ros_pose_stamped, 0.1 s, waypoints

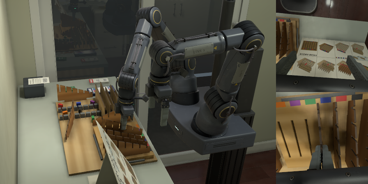R 431 37 107, 8 0 -100, 0 100 0, 3. L 388 332 346, 0 0 -100, 0 100 0, 110. Base. Camera 780 1313 987, -27 -84 -47, -96 29 4
right_pose: {position: {x: 0.4310, y: 0.0366, z: 0.1068}, orientation: {x: 0.002, y: 0.999, z: 0.001, w: 0.040}}
right_gripper: {position: 0.0030}
left_pose: {position: {x: 0.3881, y: 0.3319, z: 0.3455}, orientation: {x: 0.000, y: -1.000, z: 0.001, w: 0.001}}
left_gripper: {position: 0.1100}
base: {forward: 0.0000, left: 0.0000, turn_left: 0.000}

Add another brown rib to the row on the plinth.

right_pose: {position: {x: 0.4310, y: 0.0369, z: 0.1061}, orientation: {x: 0.002, y: 0.999, z: 0.001, w: 0.040}}
right_gripper: {position: 0.0000}
left_pose: {position: {x: 0.3881, y: 0.3317, z: 0.3456}, orientation: {x: 0.000, y: -1.000, z: 0.000, w: 0.001}}
base: {forward: 0.0003, left: 0.0009, turn_left: 0.000}
